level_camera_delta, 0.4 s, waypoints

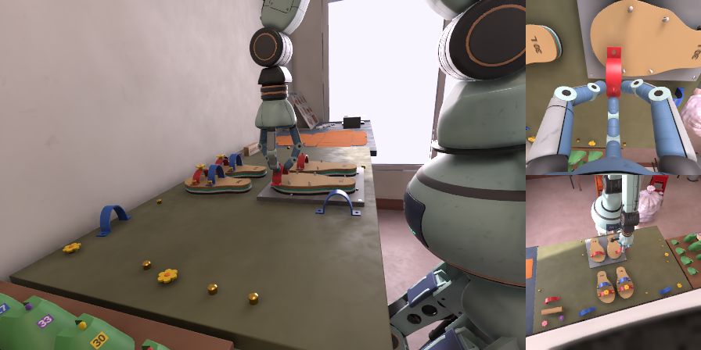R 24 165 609, -1 100 0, 67 0 -74, 22, tips 0 -20 146, 18 10 146, -15 8 145. Base. Camera 254, -2 29 96, 100 8 0

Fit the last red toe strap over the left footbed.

R535499539501503499497t500502499i498498499m500500500 B500500500
